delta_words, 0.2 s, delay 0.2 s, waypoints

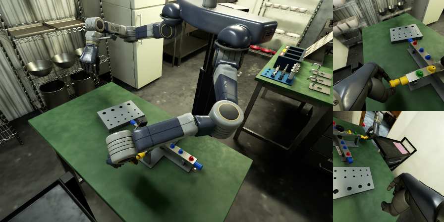R -332 470 820, 0 100 0, -15 0 -99, 21, tips 15 22 124, 15 72 125, 6 44 74, -10 40 66, -21 39 60. L -94 580 395, 38 91 14, 80 -25 -55, 7, tips 18 -31 124, 15 -61 125, 7 -45 63, -11 -43 56, -22 -42 51. Base. Camera 1527, 4 64 77, 100 -6 0

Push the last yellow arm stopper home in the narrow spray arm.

R right 0 tipleft 1 open 1t500500500i500500500m500500499r500500499l500500500 L right 4 up 2 away 4 tipaway 0 close 7t500469486i506531485m500500500r500500500l501501500 B500500500
